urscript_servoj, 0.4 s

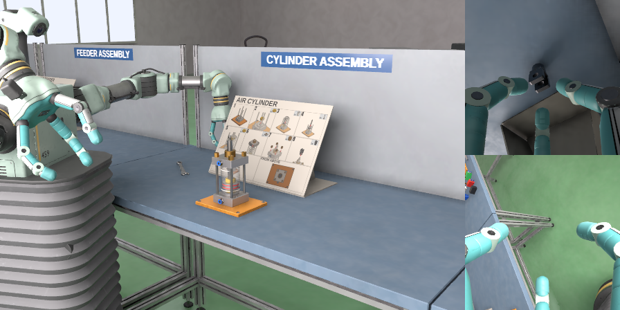R joints 151 83 -112 116 -130 109 5, 445 -479 308, 65 -11 -75, -74 13 -66, 86, tips 0 -51 147, 45 25 147, -45 25 147. L joints 114 76 -116 64 -111 103 7, 436 645 74, 9 -6 -99, 60 80 1, 38, tips 0 27 147, 23 -14 147, -23 -13 146. Torso joints 251. Base. Camera 860 -1203 504, -20 95 -24, 98 21 -2
servoj([2.6275, 1.4456, -1.9616, 2.0163, -2.2637, 1.8965, 0.0860]) # right
rq_move(100) # right
set_thumb([0.000, -0.051, 0.147]) # right
set_index([0.045, 0.025, 0.147]) # right
set_middle([-0.045, 0.025, 0.147]) # right
servoj([1.9884, 1.3336, -2.0314, 1.1183, -1.9360, 1.7912, 0.1305]) # left
rq_move(188) # left
set_thumb([0.000, 0.027, 0.147]) # left
set_index([0.023, -0.014, 0.147]) # left
set_middle([-0.023, -0.013, 0.146]) # left
set_torso([0.251])
set_base([0.000, 0.000, 0.0000])

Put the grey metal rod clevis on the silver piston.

servoj([2.6267, 1.4454, -1.9619, 2.0159, -2.2636, 1.8951, 0.0864]) # right
servoj([1.8724, 1.3523, -2.0090, 1.1401, -1.8555, 1.6525, 0.1872]) # left
rq_move(187) # left
set_base([0.000, 0.000, -0.0001])
